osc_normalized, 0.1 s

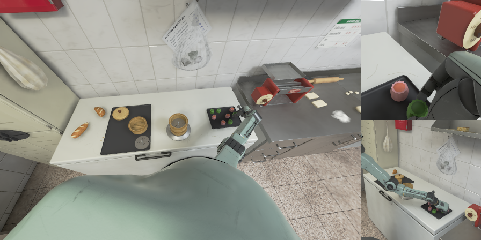R 846 -119 43, 17 43 -88, 93 -38 0, 15, tips 20 32 148, 21 80 150, 8 52 85, -14 49 75. Base. Head 26 56. Camera 95 31 847, 50 25 -83, 44 -90 0

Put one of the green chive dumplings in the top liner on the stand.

[-0.026, 0.034, 0.080, -0.001, 0.000, 0.012, 1.00, 0.000, 0.000, 0.000, 0.000, 0.000, 0.000, 0.000, 0.000, 0.000, 0.000, 0.000, 0.000, 0.000, 0.000, 0.000, 0.000, 0.000]
